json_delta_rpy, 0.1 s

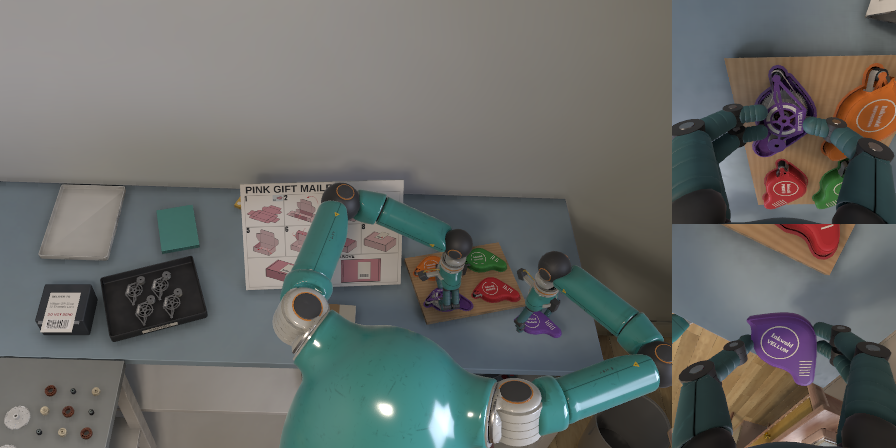R 453 -222 88, 2 -3 -100, 89 -46 3, 66, tips 0 -42 146, 12 39 146, -12 44 147. L 452 10 33, 0 1 -100, 83 56 0, 35, tips 0 28 130, 12 -24 131, -12 -24 130. Base. Camera -620 -130 1652, 57 24 -79, 43 -90 3

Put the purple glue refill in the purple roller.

{"right": {"grip": 0.40}, "left": {"position": {"x": -0.2, "y": 0.1, "z": -2.4}, "grip": 0.16}}
